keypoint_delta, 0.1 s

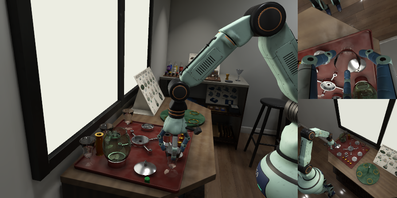R 116 451 745, 0 100 0, -90 0 -43, 67, tips 0 -40 146, 36 21 147, -36 21 147. Base. Camera 562, 1 31 95, 100 -4 0

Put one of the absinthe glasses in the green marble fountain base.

R501507500492501497506500504t500505499i494497499m506497499 B500500500
